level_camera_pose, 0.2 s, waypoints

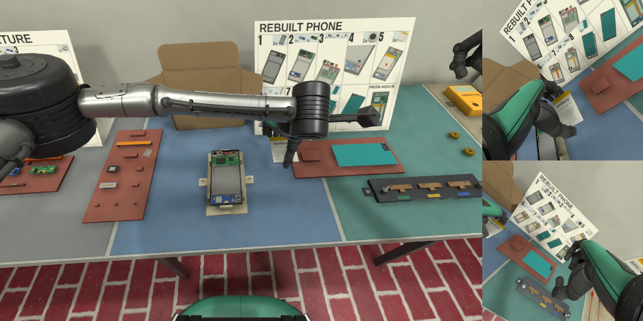R 357 207 294, -1 100 -1, -17 1 98, 24, tips 17 20 106, 16 73 108, 6 44 74, -10 40 66, -21 39 59. L 97 390 331, -3 100 -1, 3 0 -100, 75, tips 15 -2 125, 21 -92 125, 4 -92 125, -13 -91 122, -26 -85 110. Base. Head 0 45. Camera 494, -1 80 60, 100 1 0
R589552323499600499483501598024t500500500i500500500m500500500r500500500l500500500 L524597333497600499503500400075t500500500i500500500m500500500r500500500l500500500 B500500500 E500500

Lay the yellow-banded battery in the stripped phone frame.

R588551323500600499483501598024i500501500 L523597333498600500503500400060t500491501i500504500m500502500r500501500l499496498 B489536501 E500499
